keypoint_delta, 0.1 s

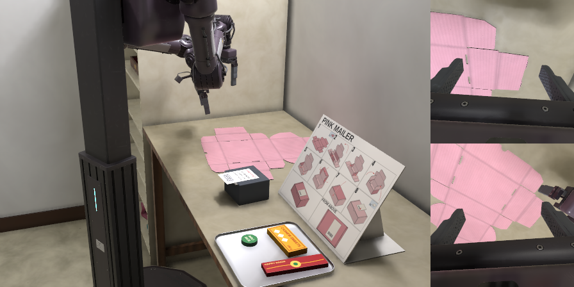R 24 538 1925, 0 100 0, -71 0 71, 110. L -45 697 2075, 17 98 3, -17 0 99, 110. Base. Camera 827, 0 38 92, 100 0 0

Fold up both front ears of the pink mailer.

R498513481479499519529500484 L500500500 B500500500
